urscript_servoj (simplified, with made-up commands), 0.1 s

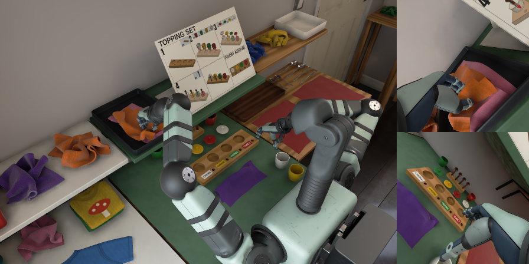R joints 158 75 42 140 73 8 -29, 400 -303 180, 0 0 -100, 100 -1 0, 81, tips 13 -11 103, 18 87 105, 3 90 106, -10 91 103. L joints 135 16 70 66 71 -8 -39, 621 115 384, 14 0 -99, -99 2 -14, 14, tips 13 -26 105, 18 -53 105, 4 -53 105, -11 -53 102. Torso joints 669. Base. Camera -126 573 1165, 54 -49 -69, -68 -73 -1
right: servoj([2.7660, 1.3058, 0.7285, 2.4363, 1.2674, 0.1407, -0.5110])
right: rq_move(0)
right: set_thumb([0.013, -0.011, 0.103])
right: set_index([0.018, 0.087, 0.105])
right: set_middle([0.003, 0.090, 0.106])
right: set_ring([-0.010, 0.091, 0.103])
left: servoj([2.3620, 0.2770, 1.2272, 1.1579, 1.2441, -0.1433, -0.6777])
left: rq_move(209)
left: set_thumb([0.013, -0.026, 0.105])
left: set_index([0.018, -0.053, 0.105])
left: set_middle([0.004, -0.053, 0.105])
left: set_ring([-0.011, -0.053, 0.102])
set_torso([0.669])
set_base([0.000, 0.000, 0.0000])

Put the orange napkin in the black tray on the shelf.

right: servoj([2.7665, 1.3066, 0.7284, 2.4364, 1.2678, 0.1406, -0.5114])
right: rq_move(1)
right: set_thumb([0.013, -0.010, 0.104])
right: set_index([0.018, 0.089, 0.105])
right: set_middle([0.003, 0.089, 0.105])
left: servoj([2.3687, 0.2582, 1.2187, 1.1167, 1.2460, -0.1643, -0.6979])
left: rq_move(193)
left: set_thumb([0.013, -0.024, 0.105])
left: set_index([0.018, -0.055, 0.105])
left: set_middle([0.004, -0.055, 0.105])
left: set_ring([-0.011, -0.055, 0.102])
